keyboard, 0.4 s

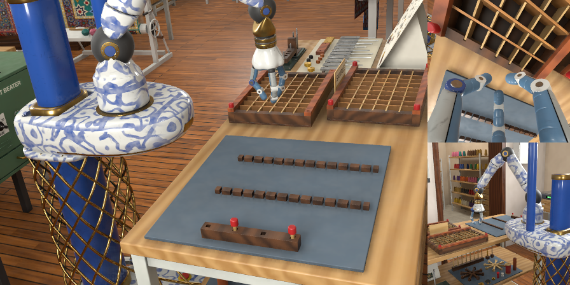R 100 567 1433, 3 100 3, 92 -2 -39, 28, tips 0 -22 147, 19 11 146, -19 11 147. Base. Camera 671, -5 44 90, 99 12 0

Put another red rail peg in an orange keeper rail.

> a3 s96 x1
